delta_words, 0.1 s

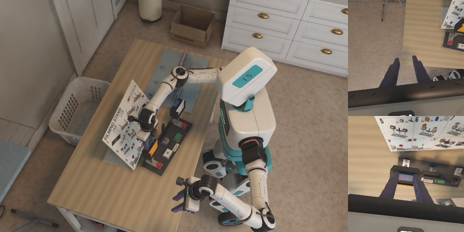R -106 1567 881, 0 100 0, 47 0 88, 42. L 29 1400 500, -43 90 4, 11 1 99, 39. Base. Camera 1780, 1 83 56, 100 -2 0

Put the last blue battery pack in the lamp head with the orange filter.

R right 0 tipaway 0 open 13 L right 0 B500500500
